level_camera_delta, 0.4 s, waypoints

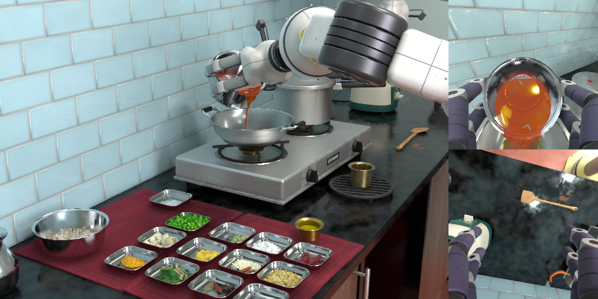R 604 417 2287, 0 100 0, -31 0 -95, 202, tips 29 -117 235, 29 116 235, -29 116 235, -29 -116 235. L 32 358 1760, -46 40 79, 86 0 50, 138, tips 30 85 234, 29 -78 234, -29 -76 235, -29 74 235. Camera 655, 0 31 95, 100 1 0

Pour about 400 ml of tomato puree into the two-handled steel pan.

R500499500500500500500 L502498498506501503486t500481501i500527499m500526499r500476499
